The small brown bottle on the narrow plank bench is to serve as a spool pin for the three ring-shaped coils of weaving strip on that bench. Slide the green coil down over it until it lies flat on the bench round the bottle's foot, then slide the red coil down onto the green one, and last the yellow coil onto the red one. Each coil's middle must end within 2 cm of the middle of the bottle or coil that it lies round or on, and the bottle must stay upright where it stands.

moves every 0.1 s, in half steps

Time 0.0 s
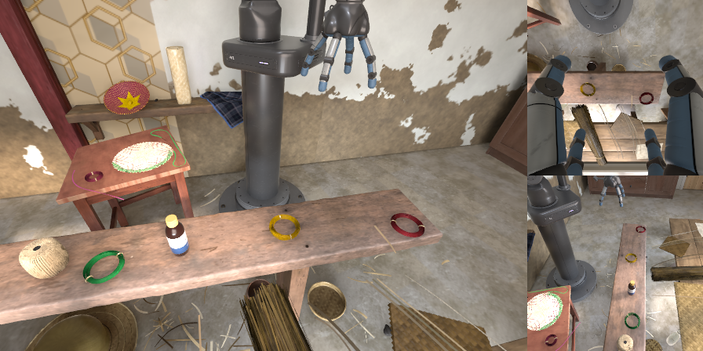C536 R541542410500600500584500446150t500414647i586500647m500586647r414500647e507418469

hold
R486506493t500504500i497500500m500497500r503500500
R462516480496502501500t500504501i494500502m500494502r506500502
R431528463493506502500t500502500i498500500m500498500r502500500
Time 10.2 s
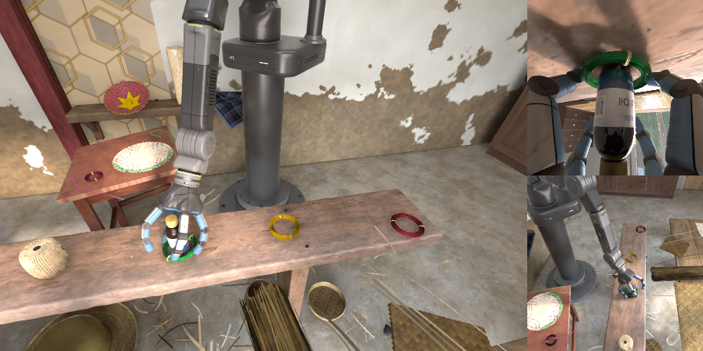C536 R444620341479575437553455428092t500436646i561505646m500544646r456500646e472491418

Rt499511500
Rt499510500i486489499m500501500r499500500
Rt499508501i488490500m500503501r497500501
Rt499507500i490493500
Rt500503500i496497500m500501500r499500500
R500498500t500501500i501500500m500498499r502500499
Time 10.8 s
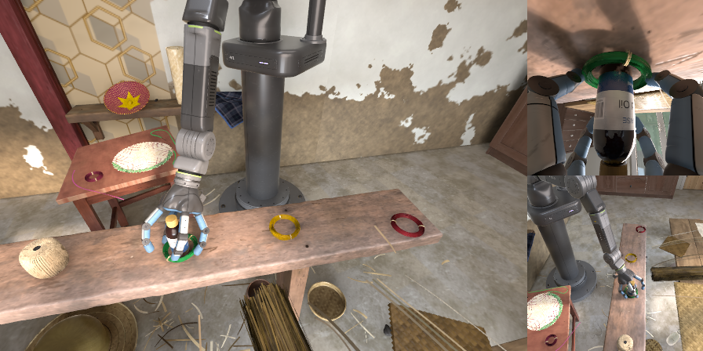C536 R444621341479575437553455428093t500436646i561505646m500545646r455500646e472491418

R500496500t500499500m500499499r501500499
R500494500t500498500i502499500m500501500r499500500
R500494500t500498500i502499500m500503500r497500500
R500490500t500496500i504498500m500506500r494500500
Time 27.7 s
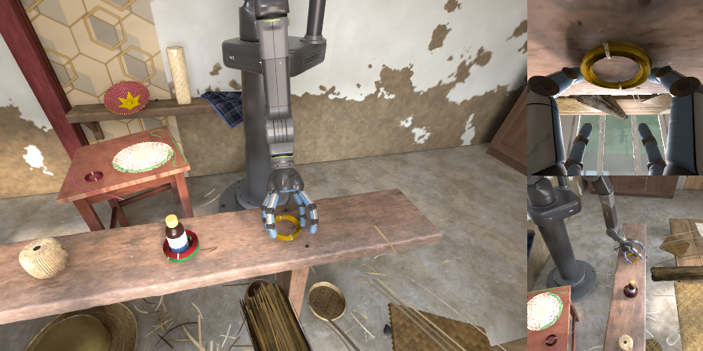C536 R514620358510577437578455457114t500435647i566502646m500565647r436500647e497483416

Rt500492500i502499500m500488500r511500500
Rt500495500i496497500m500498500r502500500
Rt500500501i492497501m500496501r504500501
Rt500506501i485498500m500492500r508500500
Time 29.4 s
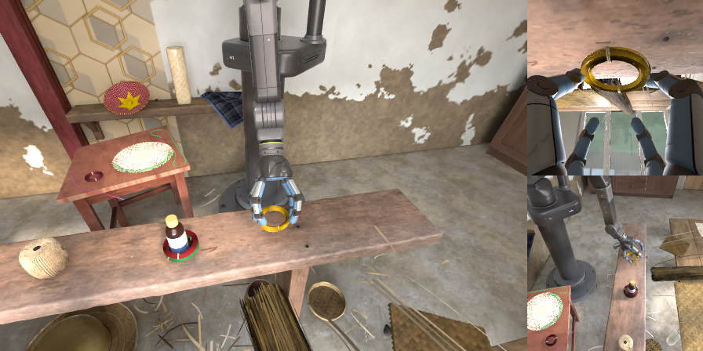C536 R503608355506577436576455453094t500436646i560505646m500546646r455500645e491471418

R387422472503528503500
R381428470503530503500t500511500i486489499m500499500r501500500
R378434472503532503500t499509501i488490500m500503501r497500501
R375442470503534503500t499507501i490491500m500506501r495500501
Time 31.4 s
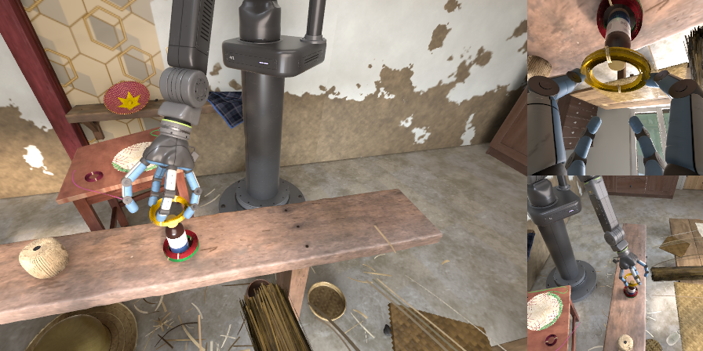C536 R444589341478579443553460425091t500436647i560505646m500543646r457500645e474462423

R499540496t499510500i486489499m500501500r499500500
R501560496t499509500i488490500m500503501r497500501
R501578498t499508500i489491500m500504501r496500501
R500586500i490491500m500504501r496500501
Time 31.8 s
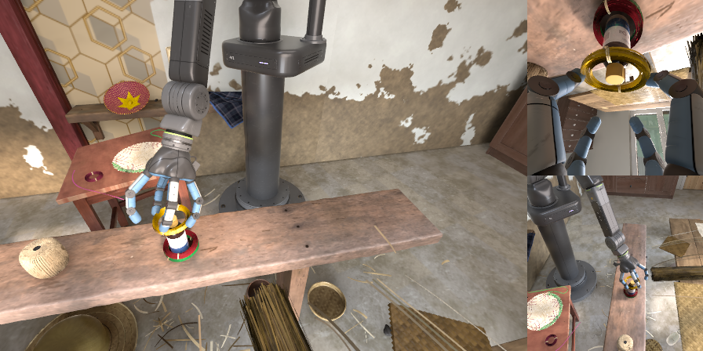C536 R444597340479579443552460425093t500436646i560505646m500545646r455500646e473469421

R499584502i488491500m500501500r499500500
R499576502t499511500i485490499m500497499r503500499
R500564500i484489499m500496499r505500499
R500550500t499512500
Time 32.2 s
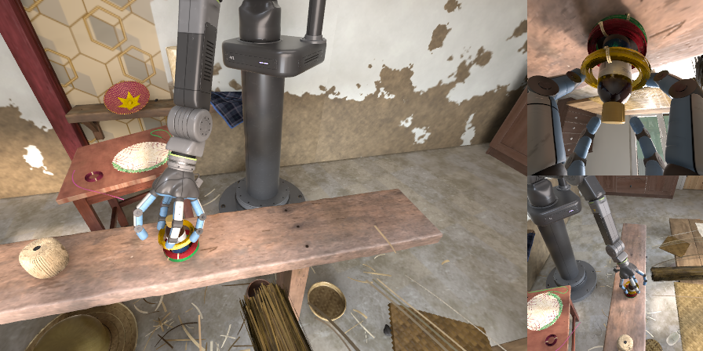C536 R444609340479580443552460425092t500436646i560505646m500544646r456500645e472480419

R500534500t499511500i485489499r502500500
R502520501t499510500i487490499m500501500r499500500
Rt499508501i489491500m500503501r496500501
Rt499507501i490491500m500505501r494500501
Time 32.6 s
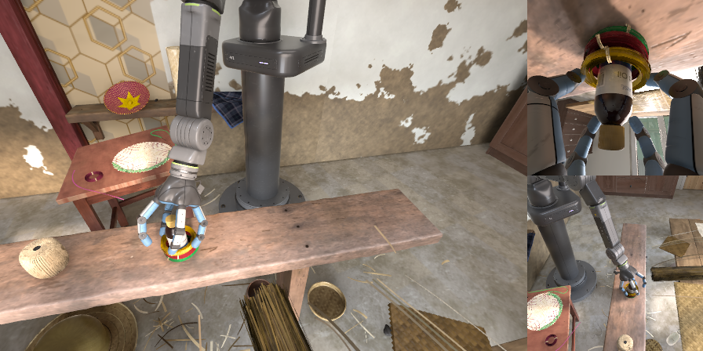C536 R444614340479579443552460425092t500436646i560505646m500544646r457500646e472484418

Ri490492500m500505501
Rt499509500i488491500m500501500r499500500
Rt499512500i485490499m500496499r504500499
Rt500506500i492497500m500497499r503500499
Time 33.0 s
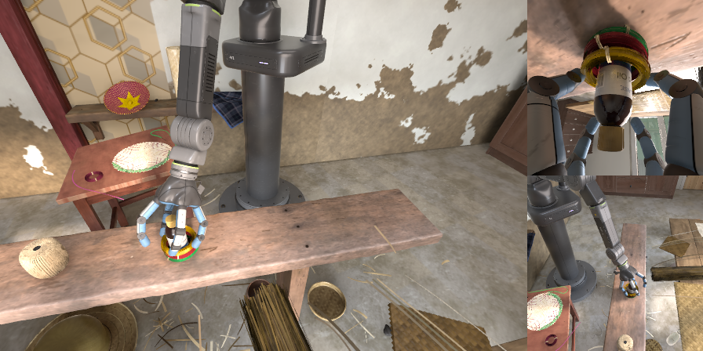C536 R444614340479579443552460425094t500436647i560505646m500546646r454500646e472484418

R500498500t500499500i500499500m500501500r499500500
R500496500t500498500i501499500m500503501r497500501
Rt500498500i502499500m500504501r495500501
R500494500t500498500i502499500m500504500r496500500
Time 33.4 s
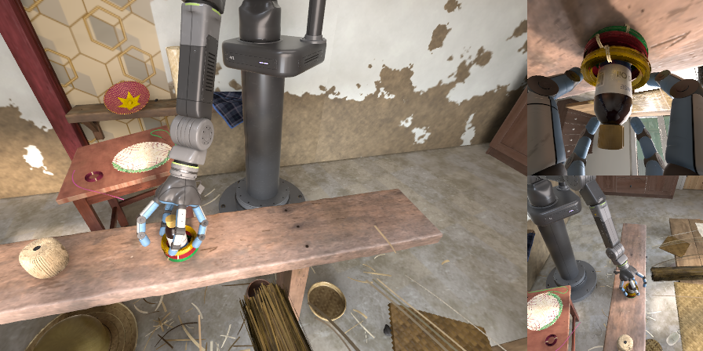C536 R444613340479579443552460425098t500434647i562505646m500547647r453500646e472484418

R500492500t500497500i503499500m500504500r496500500
R501478504t500493500i509497500m500513500r487500500e494478506
R503456510t500489500i513496500m500522500r478500500
R507430522t500486500i516497500m500525500r475500500
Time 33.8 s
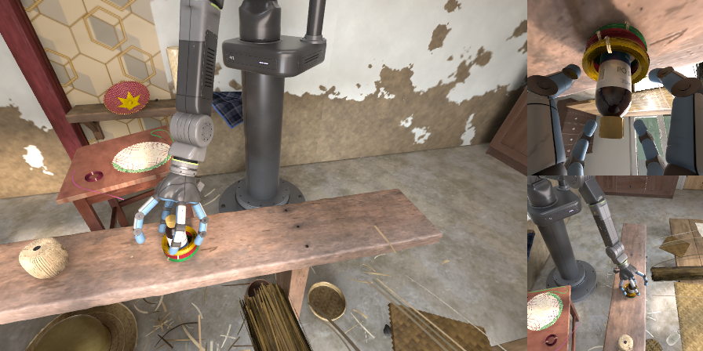C536 R444610341479579443552460425117t500426647i570503646m500559647r441500647e472481419

R514406539t500489500i516498500m500524499r476500500
R521390554t500493500m500518499r482500499
R527384567t500495500i505499500r489500500
R528388571t500498500
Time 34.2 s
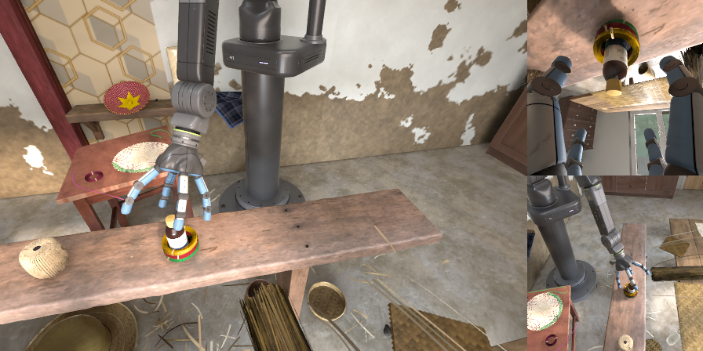C536 R447594348479579443553460425150t500414647i586501646m500585646r415500646e473463423

R527400573
R523414566t500501500
R519432554
R514452539
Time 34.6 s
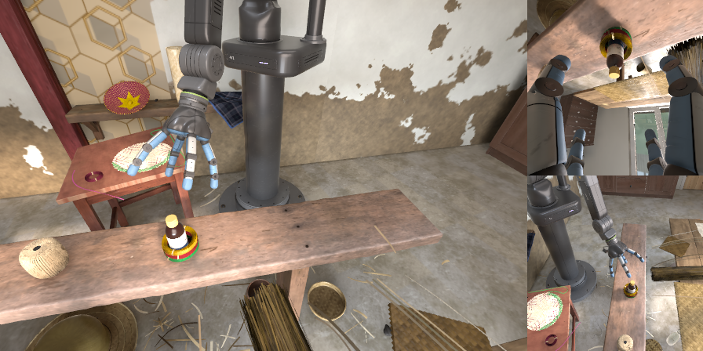C536 R451580358479579443552460425150t500414647i586500646m500586646r414500647e476447431

hold
R503488510
hold
hold
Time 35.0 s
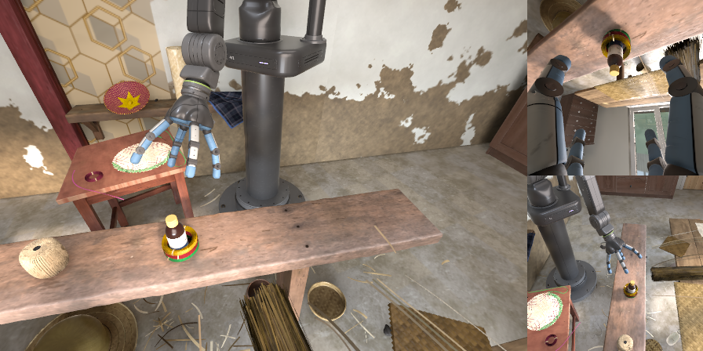C536 R452576361479579443552460425150t500414647i586500646m500586646r414500647e477443434

hold
hold
hold
hold
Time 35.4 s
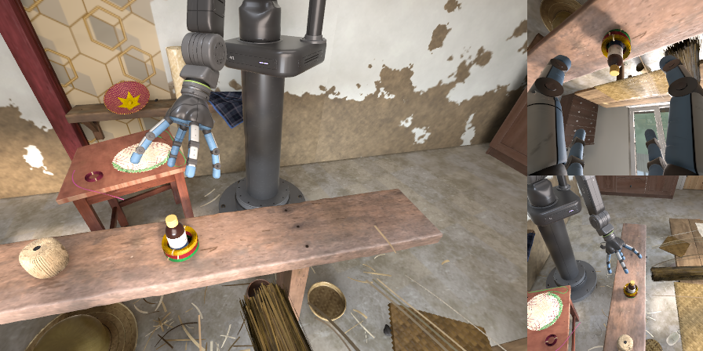C536 R452576361479579443552460425150t500414647i586500646m500586646r414500647e477443434

hold
hold
hold
hold
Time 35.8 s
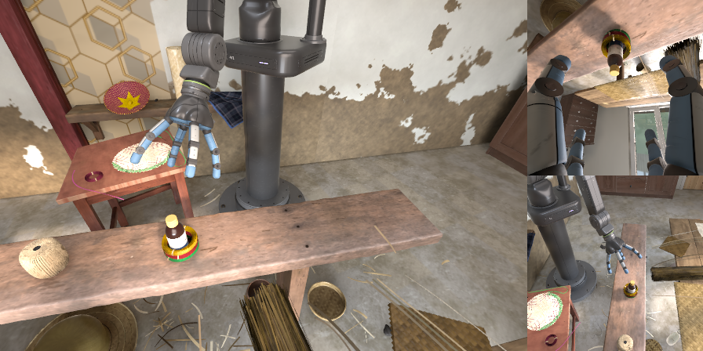C536 R452576361479579443552460425150t500414647i586500646m500586646r414500647e477443434

done
